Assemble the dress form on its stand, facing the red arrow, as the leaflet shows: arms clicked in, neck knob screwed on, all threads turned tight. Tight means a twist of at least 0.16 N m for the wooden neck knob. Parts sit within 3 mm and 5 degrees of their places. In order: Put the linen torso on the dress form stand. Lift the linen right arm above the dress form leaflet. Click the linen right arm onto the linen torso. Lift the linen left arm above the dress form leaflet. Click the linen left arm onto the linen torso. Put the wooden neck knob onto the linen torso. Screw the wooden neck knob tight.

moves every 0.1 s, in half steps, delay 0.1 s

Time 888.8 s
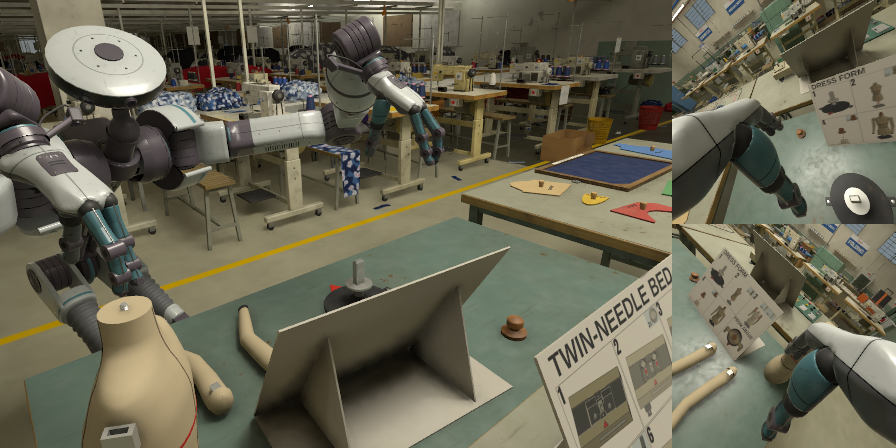C521 R418565395501600500584500445119t521486652i530630654m506630655e302571375 L533555492500600501417500555119t522514652i530370654m506370654e503557606

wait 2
L497500497 B500501500
L496500496 B501502500
L496500496 B501503500
L494500495 B501504500
L493500493 B501505500
L488500492 B502506500
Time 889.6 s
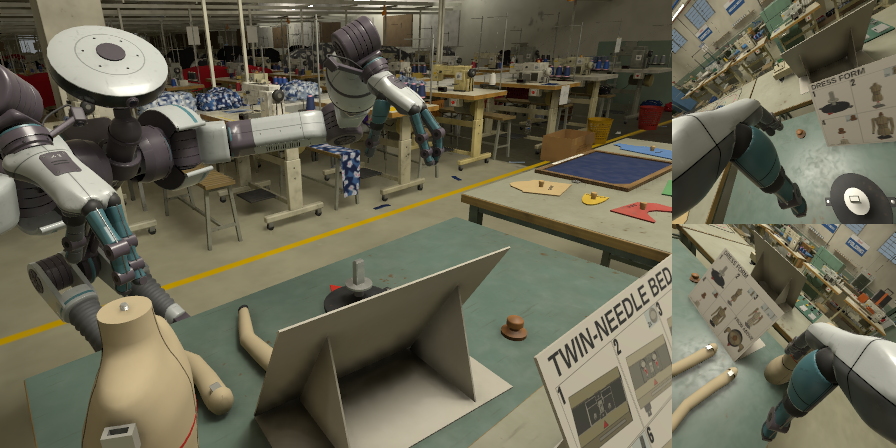C521 R419565395501600501584500445119t521486652i530630654m506630655e303571376 L533555491500600501417500555119t522514652i530370654m506370654e505557606

L490500491 B502507500
L488502489 B503509500
L487500488 B503509500
L484500488 B503510500
L482500484 B503511500
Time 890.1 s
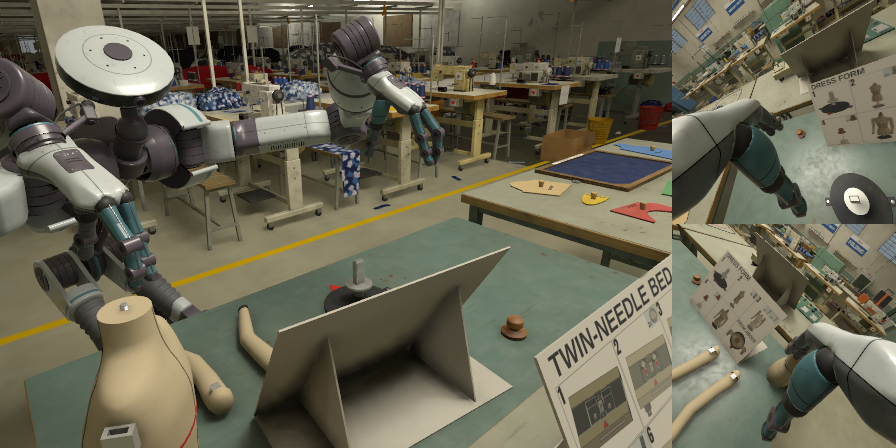C521 R423565398501600500584500445119t521486652i530630654m506630655e307571379 L533555491500600500417500555119t522514652i530370654m506370654e509556606

L481500483 B503512500
L482500484 B504512500
L479500484 B504512500
L479500481 B504513500
L476500479 B504514500
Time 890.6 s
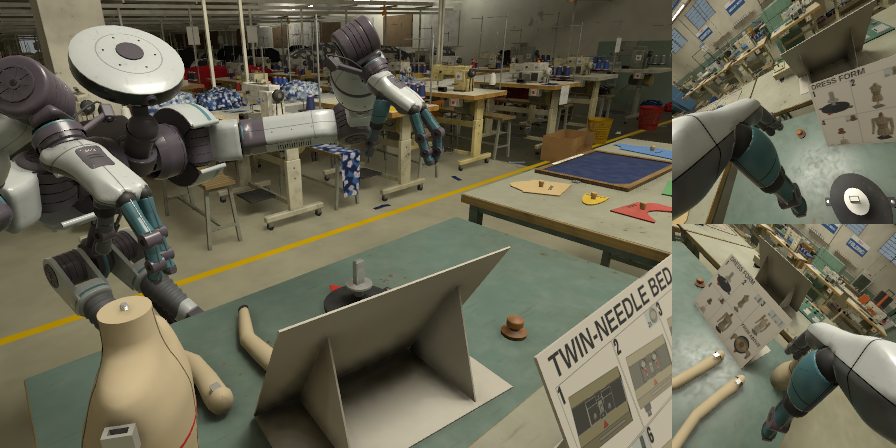C521 R428565403501600500584500445119t521486652i530630654m506630655e312571383 L533555491500600500417500555119t522514652i530370654m506370654e515556606

L475500480e502492483 B504515500
L476500481e501488484 B505516500
L476500479 B505516500
L475500477 B505516500
L473502476 B505516500
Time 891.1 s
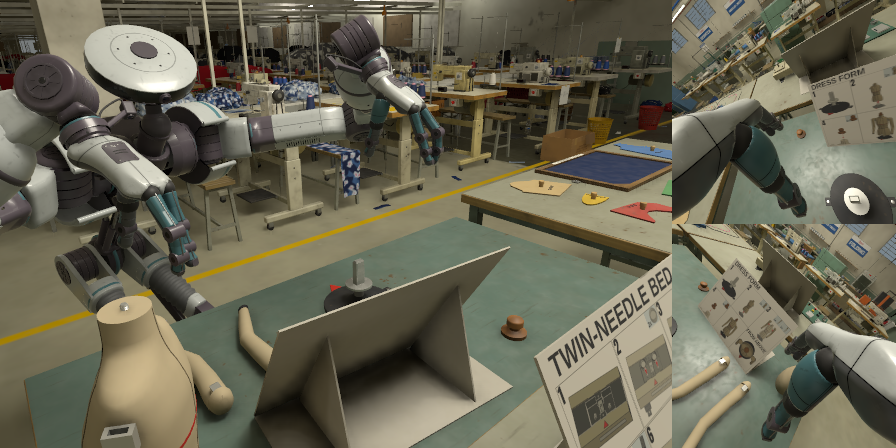C521 R434565408501600500584500445119t521486652i530630654m506630655e319570389 L533555491500600500417500555119t522514652i530370654m506370654e522554607

L473498479 B505516500
L473500479 B505517500
L472500477 B505517501
L473500476 B505517501
L473500476 B505517500
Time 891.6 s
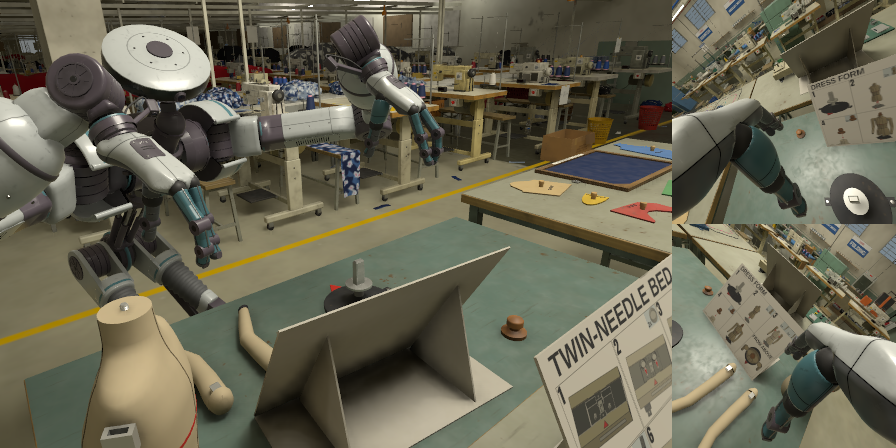C521 R441565414501600500584500446119t521486652i530630654m506630655e326570395 L533555491500600501416500555119t522514652i530370654m506370654e529553606

L473500476 B505517499
L473500479 B505516500
L473500479e499488477 B505516500
L475500477 B505516500
L475500477 B505516500
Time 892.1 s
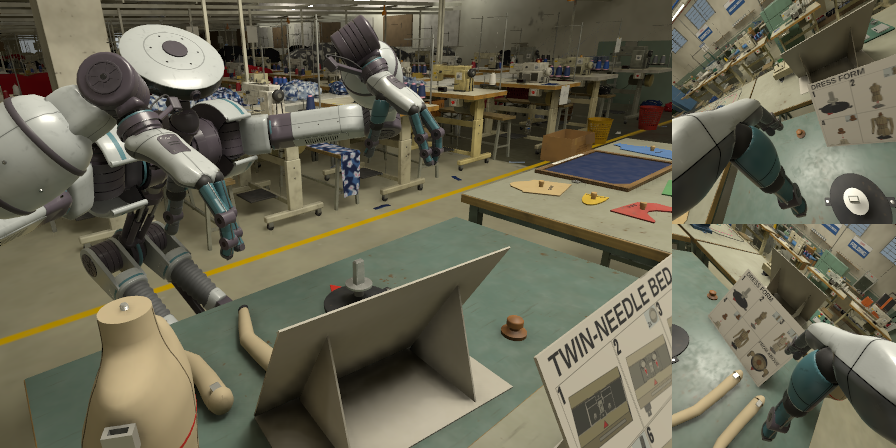C521 R448565420501600500584500446119t521486652i530630654m506630655e333571401 L533555491500600501417500555119t522514652i530370654m506370654e536552605

L475500477 B504516501
L475500480 B504515500
L476500481 B504514500
L476500481 B504514500
L479500481 B504513500
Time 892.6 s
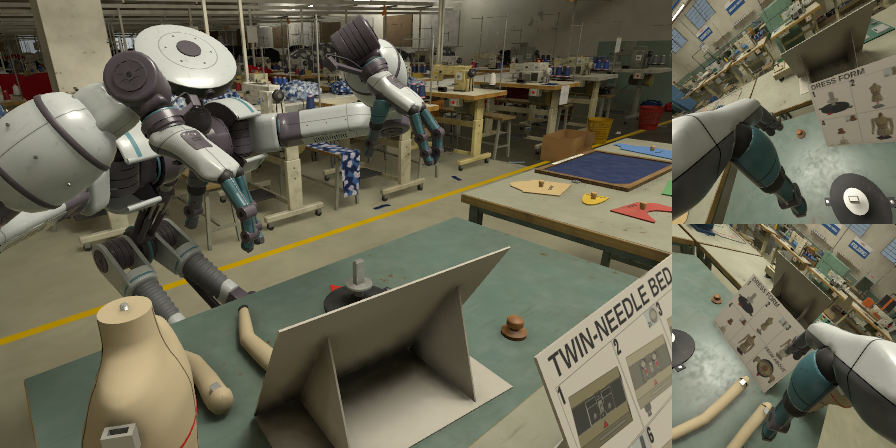C521 R455565426501600500584500446119t521486652i530630654m506630655e339571406 L533555491500600500416500555119t522514652i530370654m506370654e542551604

L481500483 B504513500
L481500483 B504512500
L481500485 B504511500
L482500487 B503510500
L485500487 B503510500
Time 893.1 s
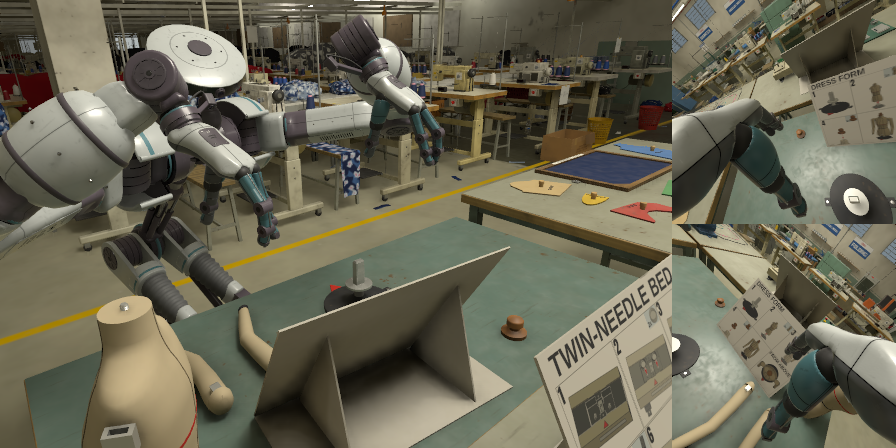C521 R460565430501600500584500446119t521486652i530630654m506630655e345571410 L533555491500600500416500555119t522514652i530370654m506370654e547550603

L487500488e498492490 B502509500
L490500491 B502507500
L488500492 B502506500
L490498491 B502506500
L491500492 B501505500
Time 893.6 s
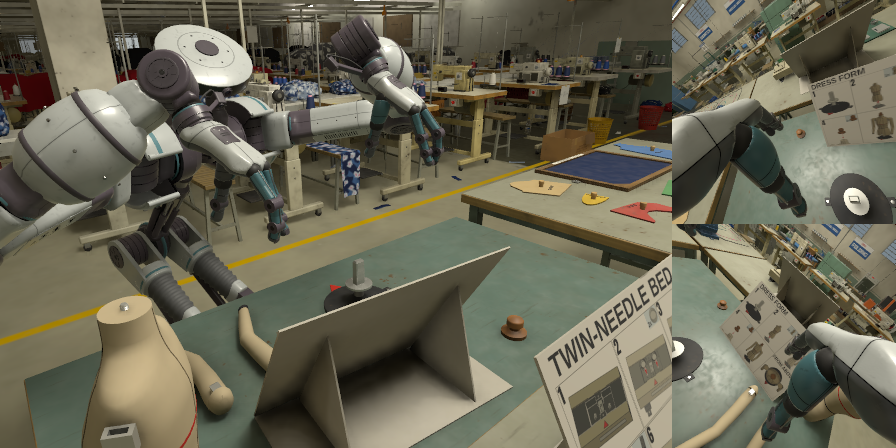C521 R463565433501600500584500446119t521486652i530630654m506630655e348571413 L533555491500600501417500555119t522514652i530370654m506370654e549549603

L496500496 B501504500
L494500497
B501501500
hold
hold
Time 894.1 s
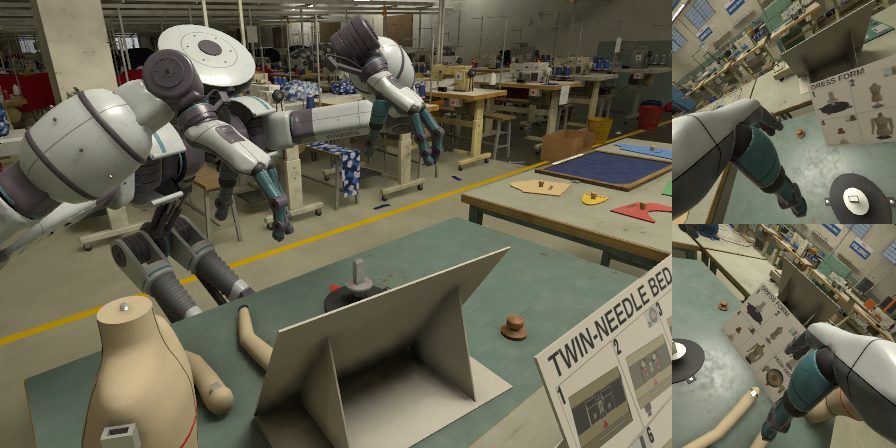C521 R464565434501600500584500446119t521486652i530630654m506630655e349571414 L533555491500600500417500555119t522514652i530370654m506370654e550549603

hold
hold
hold
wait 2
R500502500 L500502500
Re492492503 Le499496504
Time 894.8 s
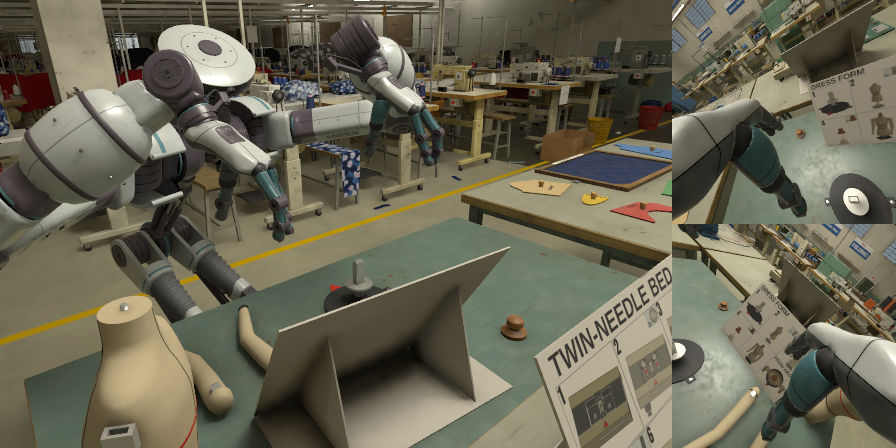C521 R464565434501600500584500446119t521486652i530630654m506630655e349571414 L533555491500600500417500555119t522514652i530370654m506370654e550549603

R500502500e486482506 L500502500e497490506
Re481476507 L500500500e498486509
Re481474507 Le498488509
Re481474507 Le496486510
Re481472509 Le496484510
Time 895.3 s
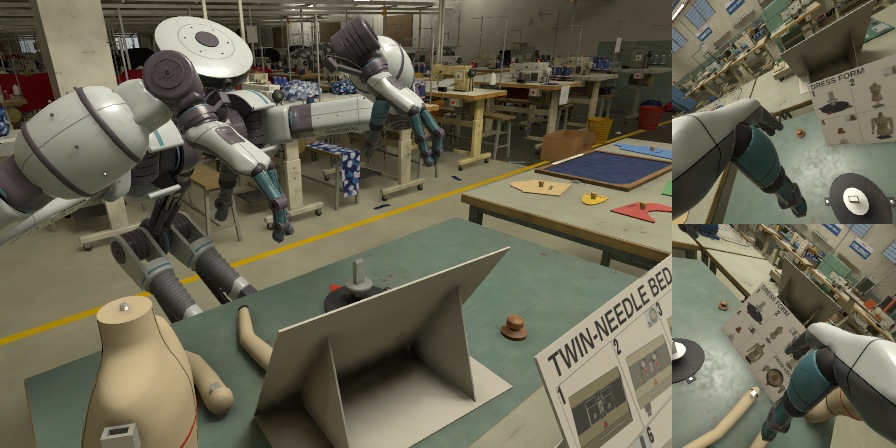C521 R464565434500600500584500446119t521486652i530630654m506630655e344565415 L533555491500600500417500555119t522514652i530370654m506370654e549545605

Re478466510 Le495482512
Re475462510 Le495480512
Re476462508 Le495480514
Re479466508 Le495480512
R500500500e482466508 Le496480510
